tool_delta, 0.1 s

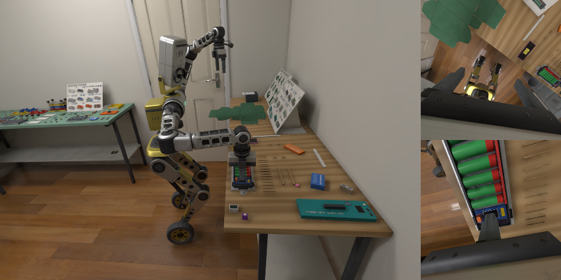R 91 569 716, 0 100 0, 99 0 -11, 0. L 47 203 1334, 0 100 0, 27 0 -96, 110. Base. Camera 612, -4 46 89, 100 9 0

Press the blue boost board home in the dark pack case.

R500500502 L500500500 B500500500
